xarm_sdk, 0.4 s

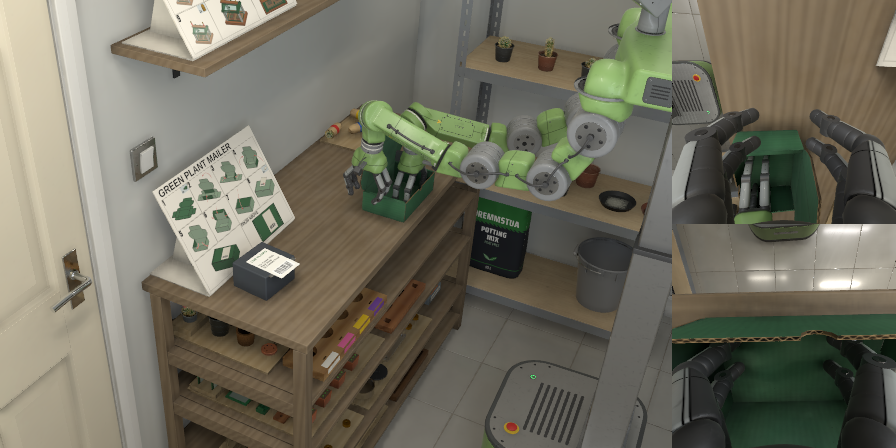R 600 -37 17, 1 1 -100, 3 100 1, 96, tips 18 -56 147, 18 56 146, -18 55 147, -18 -57 146. L 656 168 115, 10 -7 -99, 99 -3 10, 56, tips 19 36 146, 18 -36 146, -18 -36 146, -18 35 146. Base. Camera -120 1999 1306, 36 -76 -55, -90 -44 2
right.set_servo_cartesian([600.1, -37.0, 16.7, 179.7, 0.5, 178.1])
right.set_gripper_position(645)
right.move_thumb(18.3, -55.9, 146.6)
right.move_index(18.4, 55.8, 146.4)
right.move_middle(-18.4, 55.5, 146.7)
right.move_ring(-18.4, -57.0, 146.1)
left.set_servo_cartesian([655.7, 168.0, 115.3, 174.0, 4.1, 87.6])
left.set_gripper_position(376)
left.move_thumb(18.8, 36.0, 146.4)
left.move_index(18.4, -35.8, 146.2)
left.move_middle(-18.4, -35.9, 146.4)
left.move_ring(-18.4, 35.2, 146.2)
base.move(0.0, 0.0, 0.0)

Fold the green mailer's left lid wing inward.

right.set_servo_cartesian([597.2, -38.8, 3.5, 180.0, -0.2, 178.1])
right.set_gripper_position(646)
right.move_thumb(17.8, -55.8, 146.6)
right.move_index(18.4, 55.9, 147.1)
right.move_middle(-18.4, 56.4, 146.8)
right.move_ring(-18.4, -54.0, 147.1)
left.set_servo_cartesian([656.4, 166.9, 116.1, 174.1, 4.1, 87.6])
left.set_gripper_position(375)
left.move_index(18.4, -35.3, 146.3)
left.move_middle(-18.4, -35.5, 145.9)
left.move_ring(-18.4, 35.6, 146.2)
base.move(0.1, 0.1, 0.0)
